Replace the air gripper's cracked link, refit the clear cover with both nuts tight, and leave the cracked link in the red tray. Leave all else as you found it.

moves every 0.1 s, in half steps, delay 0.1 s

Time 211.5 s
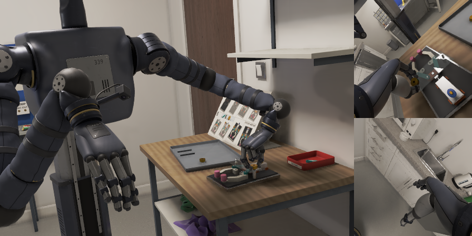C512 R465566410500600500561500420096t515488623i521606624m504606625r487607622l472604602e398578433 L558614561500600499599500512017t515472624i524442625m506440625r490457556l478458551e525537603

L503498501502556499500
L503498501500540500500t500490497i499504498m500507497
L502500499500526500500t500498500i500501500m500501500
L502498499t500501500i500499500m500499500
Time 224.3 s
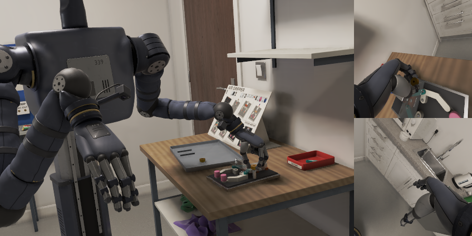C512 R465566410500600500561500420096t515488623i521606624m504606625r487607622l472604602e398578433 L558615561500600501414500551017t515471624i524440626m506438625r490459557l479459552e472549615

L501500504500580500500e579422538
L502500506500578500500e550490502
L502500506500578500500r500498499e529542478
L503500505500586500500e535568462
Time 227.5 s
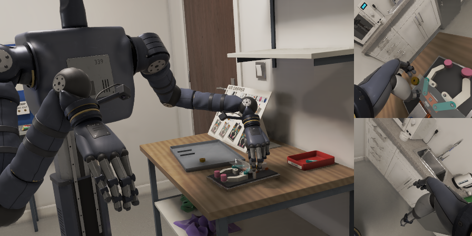C512 R465566410500600500561500420096t515488623i521606624m504606625r487607622l472604602e398578433 L558614562500600500483500598045t515483624i524423625m506424625r490460566l478461559e485553612

L499500496499390498500e406550457
L499498496501394497500
L501498497501400497500
L502498496502402499500e453582392
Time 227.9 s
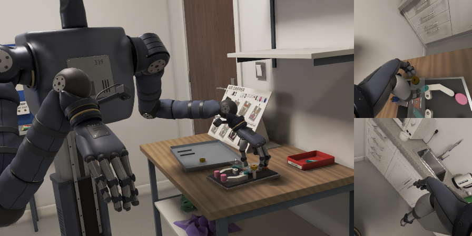C512 R465566410500600500561500420096t515488623i521606624m504606625r487607622l472604602e398578433 L558614562499600500416500555045t515483624i524423625m506424625r490460566l478461559e465563603

L501500494501396502500e477568402
L501502494501392502500e507548432
L502500496503390501500e537536458
L502500499503390501500e565528475
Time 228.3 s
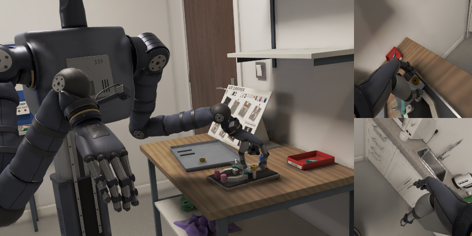C512 R465566409500600500561500420096t515488623i521606624m504606625r487607622l472604602e398578433 L558614562499600499402499481045t515483624i524423625m506424625r490460566l478461559e459577585

L503498498503390501500e588524480
L504498499503388501500e590534447
L504496499503388501500
L503496498503394501500t500495500i500505500m500504500e564546348
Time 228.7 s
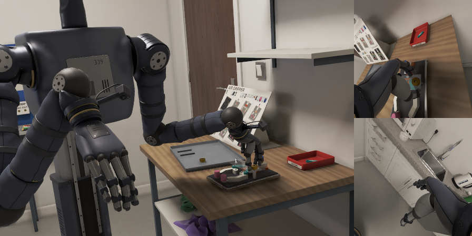C512 R465566410500600500561500420096t515488623i521606624m504606625r487607622l472604602e398578433 L558614562501600499448499414045t515483624i524423625m506423625r490460566l478461559e474583577

L502498496501406502500e552534308
L498502494499420503500i500505500m500504500e549512315
L497502495502442503500t500497500i500505500m500504500e543494367
L499502498502462503500t500497500i500505500m500504500e534488422
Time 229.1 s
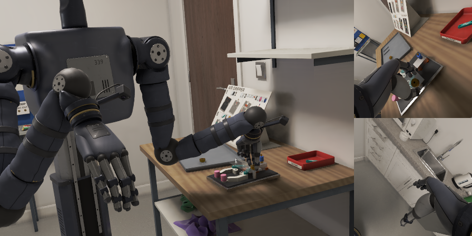C512 R465566409500600500561500420096t515488623i521606624m504606625r487607622l472604602e398578433 L558614562501600499517499401036t515479624i524428625m506427625r490460566l478461559e485590541

L502500499501480502500i500505500m500504500
Lt500497500i500505500m500504500
Lt500497500i500505500m500504500
Lt500497500i500505500m500504500
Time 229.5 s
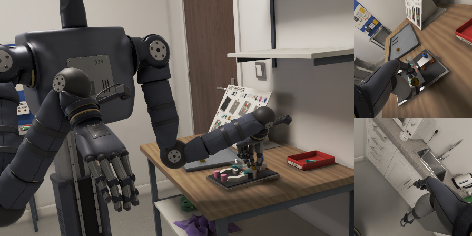C512 R465566410500600500561500420096t515488623i521606624m504606625r487607622l472604602e398578433 L558615562500600500534500406027t515476624i524435625m506433625r490460566l478461559e489588531

Lt500497500i500505500m500504500
Lt500496500i500505500m500504500
L500500500500510500500t500501500i499500500m500504500
L500500500500524500500m500504500
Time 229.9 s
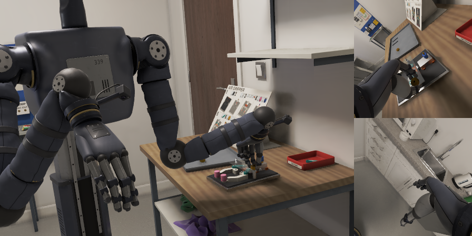C512 R465566410500600500561500420096t515488623i521606624m504606625r487607622l472604602e398578433 L558615562500600500533500406021t515474624i524439626m506438625r490460566l478461559e489589531

L500500500500542500500t500494499i499505499m500501499e464510539
L500500500500560500500t501487497i499508498m500504498r500500497l500500498e449510571
L500500500500580500500l501500497
L500500500500596500500t501488497i499508497m500505498r500500497e421498594
